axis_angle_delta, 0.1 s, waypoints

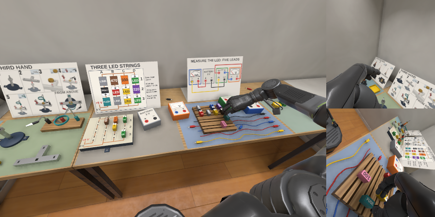R 368 -609 77, 31 -9 -95, 28 96 0, 25, tips 15 27 124, 24 67 125, 7 67 126, -10 41 66, -21 39 60. L 433 367 442, 77 -22 -60, -50 -79 -35, 96, tips 15 12 123, 21 -106 124, 4 -106 125, -13 -107 122, -28 -104 102. Base. Head -25 40. Camera 98 -37 560, 65 -33 -69, -43 -90 3

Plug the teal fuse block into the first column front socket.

right position: -0.1 -0.1 -1.2; rotation: -0.07 0.15 -0.99 0.5; thumb: 0.0 0.0 0.0; index: 0.0 0.0 0.0; middle: 0.0 0.0 0.0; ring: 0.0 0.0 -0.1; little: 0.1 0.0 0.0
left position: 0.0 0.0 0.0; rotation: -0.75 -0.59 -0.30 0.1
base: 0.0 0.1 0.0
head: 0.1 -0.1
